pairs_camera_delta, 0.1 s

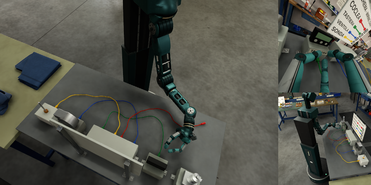R 157 297 919, -81 54 -24, -59 -73 35, 20, tips 0 -18 153, 16 9 152, -16 9 152. Base. Camera 1032, 5 -55 -83

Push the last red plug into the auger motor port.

position x=+1 y=+0 z=-1 rotation rx=-0.2 ry=-0.1 rz=-0.2 grip=+1 thumb thumb_x=+0 thumb_y=-1 thumb_z=-1 index index_x=+1 index_y=+1 index_z=+0 middle middle_x=+0 middle_y=+0 middle_z=+0 | base forward=+0 left=+0 turn_left=+0.0
